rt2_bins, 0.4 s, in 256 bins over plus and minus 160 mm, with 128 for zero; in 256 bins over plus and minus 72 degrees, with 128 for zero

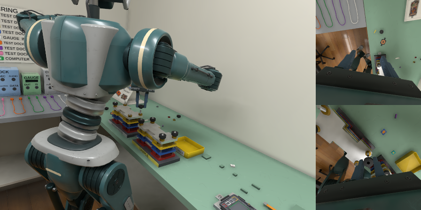R 319 -54 974, 0 1 -100, 50 -86 -1, 27. L 400 308 1127, 1 1 -100, 64 -77 0, 72. Base. Camera -527 -470 1269, 89 35 -29, 39 -91 11

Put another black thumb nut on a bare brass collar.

0 131 129 126 128 128 128 255 128 128 128 128 128 128 87 128 128 128
